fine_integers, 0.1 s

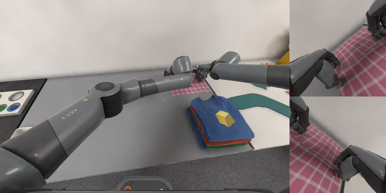R 691 -349 797, 1 -1 -100, 99 14 1, 12, tips 17 33 124, 25 63 124, 6 61 125, -14 61 121. L 667 -168 797, 2 0 -100, -99 -13 -2, 43, tips 17 -16 124, 26 -76 125, 6 -76 124, -15 -76 121. Base. Head 0 50. Camera 126 0 1292, 64 0 -77, 0 -100 0
69147,-34943,79672,20536,23584,17,1214,1699,3297,12350,2492,6251,12425,560,6071,12451,-1383,6108,12117,66667,-16764,79685,-23508,20676,-204,4308,1671,-1623,12375,2616,-7580,12484,560,-7582,12448,-1518,-7597,12120,0,0,0,7,8727

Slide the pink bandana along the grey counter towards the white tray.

69108,-35061,79447,20550,23593,-3,2073,1699,2453,12402,2515,6411,12426,560,6437,12454,-1384,6469,12117,66679,-16791,79407,-23488,20666,-208,4886,1672,-1068,12375,2617,-7785,12484,560,-7795,12449,-1519,-7809,12120,-7,0,0,7,8713
